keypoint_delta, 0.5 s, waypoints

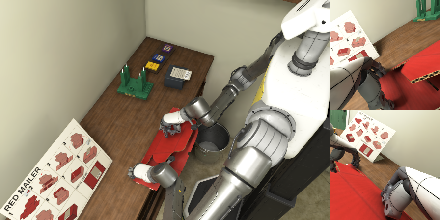R 36 1107 718, -11 98 -13, -98 -9 15, 0, tips 22 47 87, 19 51 134, 6 47 81, -11 43 71. L -65 1176 537, 3 99 11, 91 2 -41, 75, tips 11 -4 133, 25 -96 136, 6 -96 134, -11 -97 131. Base. Camera 2014, 2 79 62, 100 -2 0

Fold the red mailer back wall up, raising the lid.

R472540513502500497502501498t500500500i500501500m500500500r500500500 L502511499496500504504499500t500499500i500500500m500499501r500500500 B500500500
